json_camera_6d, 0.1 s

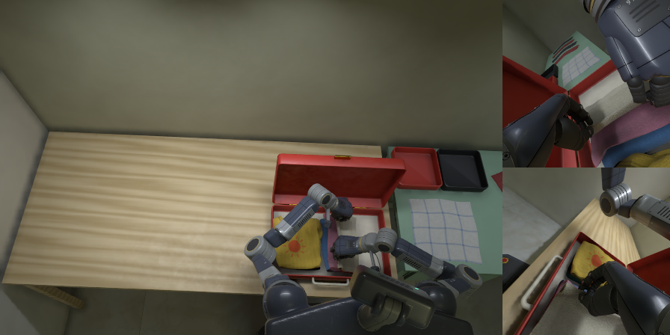R 350 349 1593, -3 46 89, -99 -13 4, 0, tips 18 44 122, 25 58 126, 4 55 124, -13 51 122, -28 53 109. L 361 209 1666, -2 46 89, -100 1 -3, 0, tips 16 -42 122, 21 -58 125, 4 -55 124, -13 -52 122, -28 -54 110. Base. Camera 2450, 3 -46 -89
{"right": {"position": [0.350, 0.349, 1.593], "rotation": [-0.128, 0.878, -0.462, -0.991, -0.126, 0.037], "gripper": 0.000, "thumb": [0.018, 0.044, 0.122], "index": [0.025, 0.058, 0.126], "middle": [0.004, 0.055, 0.124], "ring": [-0.013, 0.051, 0.122], "little": [-0.028, 0.053, 0.109]}, "left": {"position": [0.361, 0.209, 1.666], "rotation": [0.021, 0.886, -0.463, -1.000, 0.009, -0.029], "gripper": 0.000, "thumb": [0.016, -0.042, 0.122], "index": [0.021, -0.058, 0.125], "middle": [0.004, -0.055, 0.124], "ring": [-0.013, -0.052, 0.122], "little": [-0.028, -0.054, 0.110]}, "base": [0.000, 0.000, 0.000]}

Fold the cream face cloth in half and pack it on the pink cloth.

{"right": {"position": [0.342, 0.354, 1.603], "rotation": [-0.128, 0.878, -0.462, -0.991, -0.126, 0.035], "gripper": 0.000, "thumb": [0.019, 0.069, 0.109], "index": [0.020, 0.040, 0.118], "middle": [0.004, 0.049, 0.121], "ring": [-0.013, 0.051, 0.122], "little": [-0.028, 0.053, 0.109]}, "left": {"position": [0.352, 0.214, 1.676], "rotation": [0.022, 0.886, -0.463, -0.999, 0.008, -0.031], "gripper": 0.000, "thumb": [0.019, -0.067, 0.110], "index": [0.020, -0.040, 0.118], "middle": [0.005, -0.049, 0.121], "ring": [-0.013, -0.052, 0.122], "little": [-0.028, -0.054, 0.110]}, "base": [0.000, 0.000, 0.000]}
